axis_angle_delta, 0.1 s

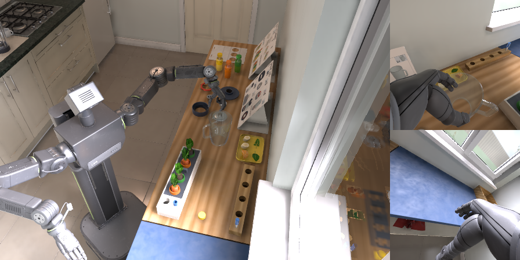R 468 -361 1112, 0 0 -100, 100 0 0, 81, tips 13 -10 103, 18 89 104, 3 90 105, -11 90 102, -24 88 86. L 296 629 1092, 7 -54 -84, -90 -39 18, 54, tips 12 -6 104, 20 -73 105, 5 -73 105, -8 -33 55, -18 -33 50. Base. Camera 1167 -435 2306, -49 50 -71, 72 69 0

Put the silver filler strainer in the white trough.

right position: 0.0 0.0 0.0
left position: -4.2 6.0 -0.3; rotation: 0.33 0.15 0.93 11.8; gripper: 5.5; thumb: 0.0 0.0 0.0; index: 0.0 0.0 0.0; middle: 0.0 0.0 0.0; ring: 0.0 0.0 0.0; little: 0.0 0.1 0.1
base: 0.0 0.0 0.0
